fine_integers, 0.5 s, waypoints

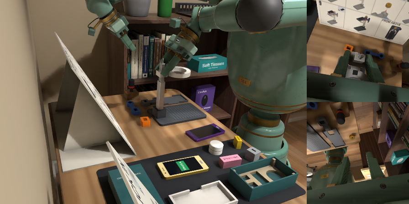R 484 -294 204, -60 1 -80, -1 -100 0, 36. L 459 -64 176, 64 -1 -77, 0 -100 1, 34. Base. Camera 837 647 432, -40 -81 -42, -90 42 5
48411,-29434,20422,-29760,153,9887,3644,45949,-6356,17597,29468,-35,10680,3355,0,0,0

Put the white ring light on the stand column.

48402,-29492,20392,-29690,169,10115,3644,45945,-6363,16288,29540,-237,10703,2206,-21,-20,-7
